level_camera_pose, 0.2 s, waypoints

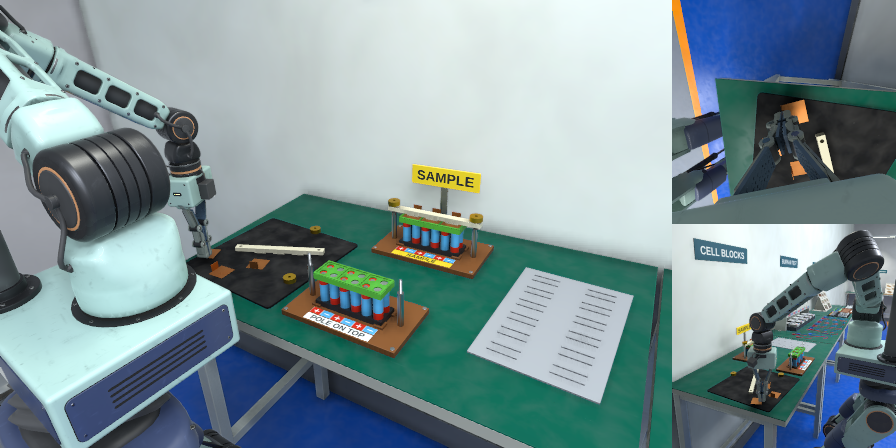R -328 483 910, 1 100 1, 25 -1 97, 0. Base. Camera 1300, -3 44 90, 100 6 0
R418621477501600501525499597000 B500500500

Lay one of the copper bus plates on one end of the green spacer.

R421616476500600500512500599000
